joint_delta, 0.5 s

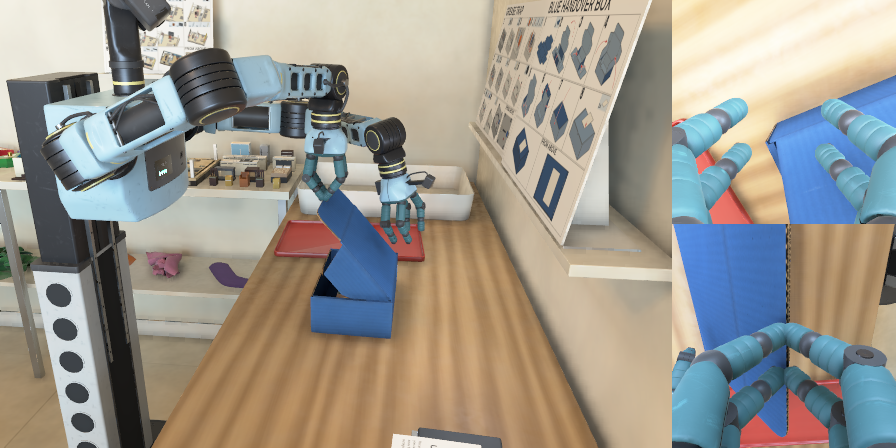R joints 118 14 -105 87 118 -84 -110, 453 -4 261, -1 0 -100, -100 3 1, 0, tips 18 -3 131, 19 5 130, -19 6 132, -19 -6 132. L joints 86 17 -85 65 74 -81 112, 625 80 150, 26 -1 -97, -44 -89 -11, 49, tips 19 33 131, 19 -32 131, -19 -32 131, -19 32 131. Torso joints 688. Base. Camera 598 -1072 592, -11 93 -35, 99 12 1

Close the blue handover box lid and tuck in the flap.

R499500499500499501500501t500505498i500493497m500489495r500511495 L442338502321439555742501i500499500m500500499r500500500 B500500500
